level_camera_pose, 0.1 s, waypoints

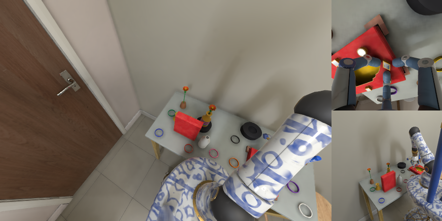R 573 727 161, -3 100 -7, 100 3 0, 29, tips 0 -23 132, 20 11 132, -19 11 133. Base. Camera 767, 0 83 55, 100 0 0
R643682290497600493600503500029t500500500i500500500m500500500 B500500500

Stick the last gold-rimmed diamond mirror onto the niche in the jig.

R643680290497600493600503500030i501501500m499500500
